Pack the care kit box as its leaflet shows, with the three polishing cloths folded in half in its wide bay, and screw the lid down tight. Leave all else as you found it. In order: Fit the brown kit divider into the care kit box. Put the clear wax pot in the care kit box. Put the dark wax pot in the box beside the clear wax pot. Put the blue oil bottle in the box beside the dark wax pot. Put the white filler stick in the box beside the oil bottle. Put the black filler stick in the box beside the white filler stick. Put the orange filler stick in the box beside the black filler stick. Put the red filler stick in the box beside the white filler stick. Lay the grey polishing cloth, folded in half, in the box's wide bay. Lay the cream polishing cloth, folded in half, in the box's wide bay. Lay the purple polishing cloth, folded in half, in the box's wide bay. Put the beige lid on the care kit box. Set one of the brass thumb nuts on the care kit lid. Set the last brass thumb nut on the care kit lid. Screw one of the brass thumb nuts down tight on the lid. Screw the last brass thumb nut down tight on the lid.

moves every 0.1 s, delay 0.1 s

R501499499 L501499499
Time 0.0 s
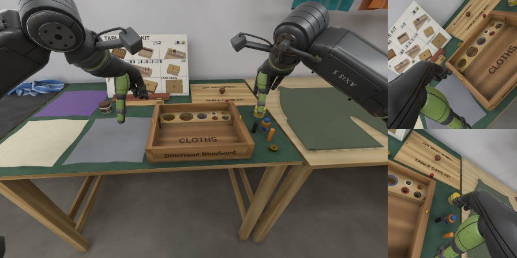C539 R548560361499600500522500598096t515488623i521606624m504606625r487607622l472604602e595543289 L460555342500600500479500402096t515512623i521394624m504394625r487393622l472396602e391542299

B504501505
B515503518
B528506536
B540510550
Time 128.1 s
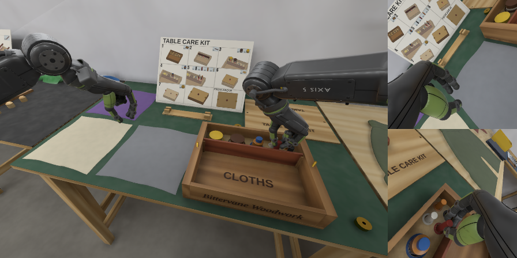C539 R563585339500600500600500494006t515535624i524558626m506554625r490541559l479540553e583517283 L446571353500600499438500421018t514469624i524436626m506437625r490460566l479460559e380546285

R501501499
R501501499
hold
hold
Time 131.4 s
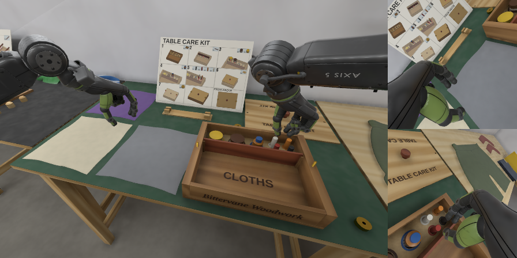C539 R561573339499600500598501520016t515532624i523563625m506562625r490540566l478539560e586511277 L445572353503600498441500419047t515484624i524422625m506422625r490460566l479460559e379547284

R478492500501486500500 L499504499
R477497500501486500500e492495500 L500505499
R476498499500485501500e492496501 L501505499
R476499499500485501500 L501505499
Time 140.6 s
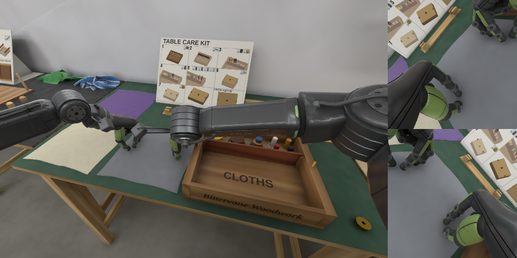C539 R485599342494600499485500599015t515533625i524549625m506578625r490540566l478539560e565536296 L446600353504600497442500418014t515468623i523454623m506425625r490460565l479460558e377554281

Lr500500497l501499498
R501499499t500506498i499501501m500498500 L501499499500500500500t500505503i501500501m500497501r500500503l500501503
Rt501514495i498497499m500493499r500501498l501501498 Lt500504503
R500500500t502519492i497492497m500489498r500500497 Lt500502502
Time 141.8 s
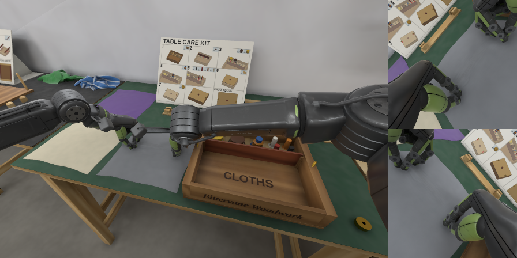C539 R485599342495600499485500599000t512546623i524547624m506566625r490540565l479539558e565536296 L446600352504600497442500418006t515461625i524452625m507427625r490460566l479461560e377554281

R500497500501504501500m500495500e500508502 L500499500499496498500t500492499
R500496500501506502500t502500501m500496500 L500497500499493497500t501489496i498505498m500504499r500500499l500500499
R500496499500507503500m500496500e499507502 L499495500499492497500t503477489i496511495m499510497r500500497l501499498
R500495499500508503500t502498500i499501500m500495500e499509502 L499494499499493497500t505464482i494517492m499517495l501500497
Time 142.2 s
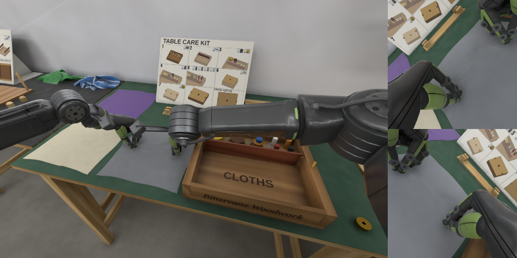C539 R485598342492600500491500600000t513547624i524548625m506561625r490540566l479539559e565537296 L446599353507600496448501415003t514458626i524451625m507427625r490460566l478461560e377554280

R499495499500508503500t502496500i499502500e497508502 L499494499498493497500t506464481i494518491m499516495r500500497l501499497
R498496499500507503500m500495500e496508502 L498495499498492497500t507471485m500510497r500500497
R498496500501507503500m500495500e496508502 L497496499499492497500i495513493r500500497l501500498
R497497500501507502500m500495500e495508502 L497496499499493497500t508477485i497510494r500500497l500500498
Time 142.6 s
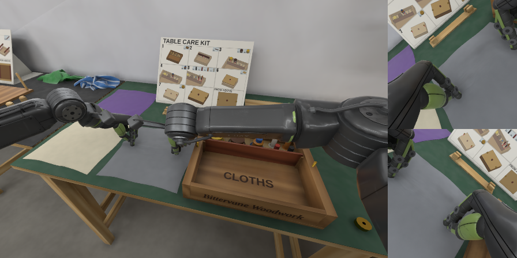C539 R484597342488599501503500600000t512545624i523547625m506557625r490540566l479539559e565541297 L445597352512599495458500409000t511445621i522457623m506437623r490460562l479460556e376554279

R497497499500507502500i502504501m500495500e494508502 L497496499498493497500t508477484r500500497l500500498
R498497500500507503500t503502499i501502500m500498498r500500499l500500499e494509502 L497497499498493497500t507481487i497508495m500507497l500500498
R499498500500506502500r500500497l500501498 L497497499499494497500t505489495i500503497m499503499r500499497l500499498
R499498499501504501500i501503501 L498497499500496498500t504497500i502499499m500499500l500499498
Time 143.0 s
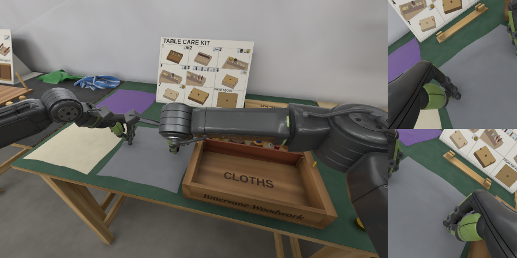C539 R483596343484599502514500599000t512543624i523546624m506554626r490540566l479539559e563545298 L444596352518598494468500405000t511444620i521458622m506436623r491460559l479460554e376554277

R499498499501502501500t502503499m500498499r500500497l500501498 L500498499500498499500t502506504i502494501m500495502r500499497l500499498
Rr500501498l500500498 Lt502509504i502493502m500494502r499499498l500499498
Rt502502500r500501498 L501499499r499498500l500499500
Lm500498501r499499502l500500502
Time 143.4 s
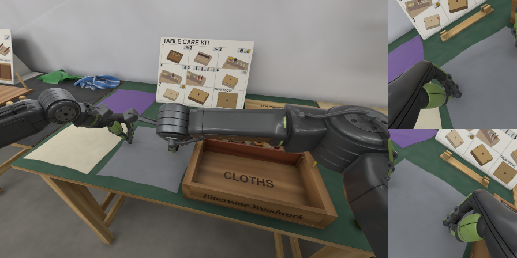C539 R482595343483598504518499598000t512544623i523547625m506555625r490540562l478540557e562545298 L443596352520598494472500404000t512446622i523455622m506432625r490459556l478459551e375554277

Rl501500499 Lt501506503i501500500r500500502l500501501
Rr500500499 Lt501507503i501497501m500502499l500500501
Lt500519504i503482505m499512492r500500502l501500501
Lt497537503i499458505m499522476r500500502
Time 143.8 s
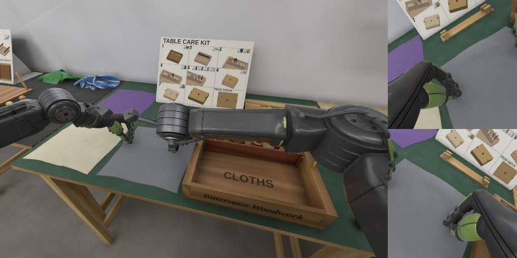C539 R482595343483598504517499598000t512544623i523547625m506555625r490541561l479540555e562545298 L443596352520598494472500404000t512451624i524453622m506430625r490459558l478459552e375554276

Lt498545500i495450501m500522462r500501506l500500503
Lt503544496i492461497m501512462r500501504l501502505
Lt504531495m501505473l500501503
Lt504517497i495494498m500502490r500500502
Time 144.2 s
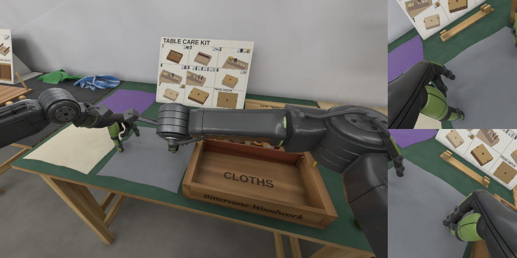C539 R482595343483598504517499598000t512544623i523547625m506555625r490541561l479540555e562545298 L443596352520598494472500404051t511495626i521404626m506454588r490460562l478459556e375554276

Li497498500m500502495r500500502l500500502
Lt501502500i497499501r500500502l501501503
Ri501502500 Li499499500r500500502
Li499499499
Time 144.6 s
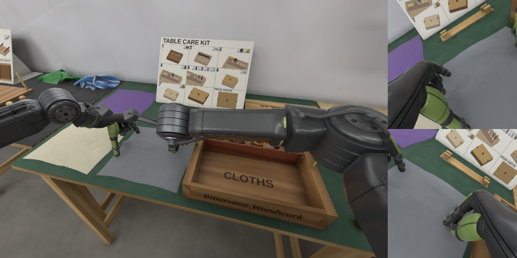C539 R482595343483598504517499598000t512544623i524547625m506555625r490541561l479540555e562545298 L443596352520598494472500404071t515512623i516396624m506456576r490460565l479461559e375554276

Ri502504501
Rt502499500i503508503m500496498
Rt501486503i504520505m499492492
Rt498469504i499540504m498485474r500500502l500500501
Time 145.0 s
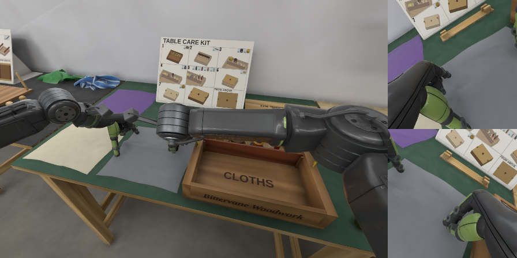C539 R482595343483598504517499598000t512544623i524548625m506555625r490541561l479540555e562545298 L443596352520598494472500404070t515512623i515399625m506457575r490460566l479461560e375554276

Rt500451500i495545500m499488458l500500502
Rt502461498i492539496m500496462l500499504
Rt503471495r500500502
Ri495513496m501502492r500500502l500500502
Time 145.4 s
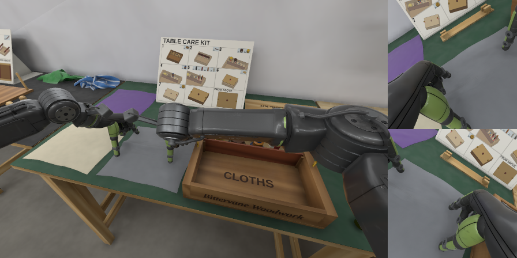C539 R482595343483598504517499598051t513501626i521593628m505540585r490541562l479539557e562545298 L443596352520598494472500404070t515512623i515399625m506457575r490460566l479461560e375554276

Ri496506498m501502496r500500502l500500501
Rm501502497r500500502
hold
Rr500499501
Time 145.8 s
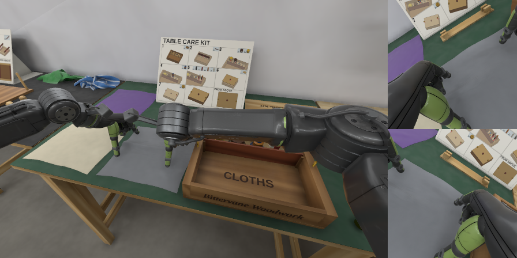C539 R482595343483598504517499598071t514488623i516605624m506543575r490541565l478539559e562545298 L443596352520598494472500404070t515512623i515399625m506457575r490460566l479461560e375554276

Rt501500500
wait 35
Rt499508502i499495501 Lt500496501i500503500
R500500499t499518502i499488501 L501499499t500488501i500511500
Ri500488501 L501500499t500489501
R501501498t500512500i500492499 L501501498t500487500
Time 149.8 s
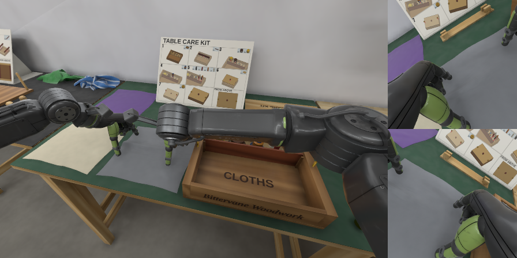C539 R482596343483598504517499598056t515499625i515595626m506544575r490540566l478539559e562545298 L443596352520598494472500404058t515505624i515407627m506457575r490460566l479461560e375554276

R501501498t500503499i500492499 L501501498501500500500t500488500i500506499
R501501499t501504500i500496500 Lt500489500i500508500m500500498r500500499l500500499
R500501499501500500500t500502500i500499500 L500500499t500495500i500504500m500500499r499500500l500499500
R500501499t500508500i500495500m500500499 L500500499t500489500i500511500m500500499r500500499l500500499
